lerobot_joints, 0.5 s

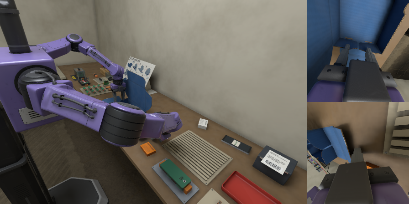R joints 87 70 64 92 -35 -62 18, 476 -308 19, 2 57 -82, -3 -82 -57, 0. L joints 108 26 56 98 -56 -73 -8, 492 96 80, 1 0 -100, -100 3 -1, 51. Torso joints 755. Base. Camera 50 -768 563, 59 66 -46, 76 -65 5
{"right_j1.pos": 87.4, "right_j2.pos": 70.4, "right_j3.pos": 63.7, "right_j4.pos": 91.8, "right_j5.pos": -34.6, "right_j6.pos": -62.4, "right_j7.pos": 18.2, "right_grip.pos": 0, "left_j1.pos": 107.5, "left_j2.pos": 26.1, "left_j3.pos": 55.6, "left_j4.pos": 97.9, "left_j5.pos": -56.3, "left_j6.pos": -73.4, "left_j7.pos": -7.5, "left_grip.pos": 54, "t1.pos": 754.7, "forward.pos": 0.0, "left.pos": 0.0, "turn_left.pos": 0.0}

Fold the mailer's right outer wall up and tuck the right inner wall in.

{"right_j1.pos": 87.5, "right_j2.pos": 69.2, "right_j3.pos": 63.3, "right_j4.pos": 92.5, "right_j5.pos": -35.3, "right_j6.pos": -61.1, "right_j7.pos": 19.2, "right_grip.pos": 0, "left_j1.pos": 106.4, "left_j2.pos": 25.7, "left_j3.pos": 55.5, "left_j4.pos": 96.9, "left_j5.pos": -56.6, "left_j6.pos": -72.9, "left_j7.pos": -8.2, "left_grip.pos": 55, "t1.pos": 754.0, "forward.pos": 0.0, "left.pos": 0.0, "turn_left.pos": 0.0}
